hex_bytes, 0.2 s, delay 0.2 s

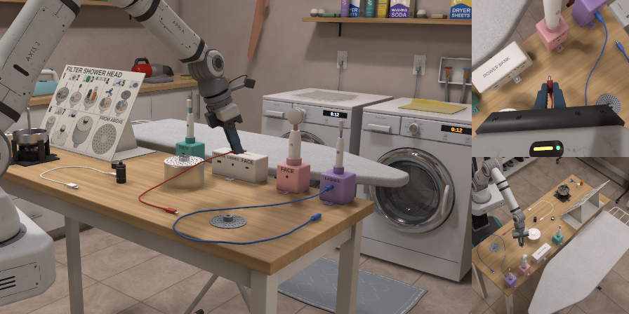R 8 314 1324, 34 93 13, 35 0 -94, 10. Base. Camera 434, 0 25 97, 100 -2 0

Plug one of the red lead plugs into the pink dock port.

89295F8FF8F27F85A9FF8800800800
